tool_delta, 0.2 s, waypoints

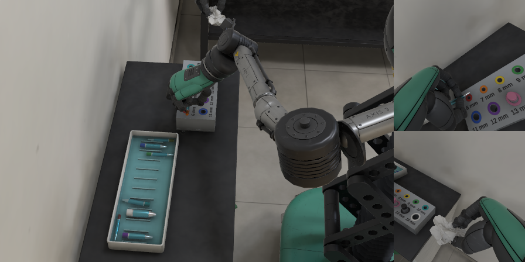R 37 840 1142, 3 93 -36, -100 -1 -9, 8, tips 11 29 125, 24 53 126, 7 51 128, -10 43 56, -22 42 51. L -21 894 861, 1 100 2, 100 -1 -4, 0, tips 18 -38 106, 19 -54 108, 7 -45 63, -10 -42 56, -22 -42 51. Base. Camera 960, 0 75 66, 100 0 0

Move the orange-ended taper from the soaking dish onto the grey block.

R500500500500500500492t505519495i498492497m498489494r500500501l500500500 L501501510500505501500t500496498i501505497m500501501r500500500l500500500 B500500500
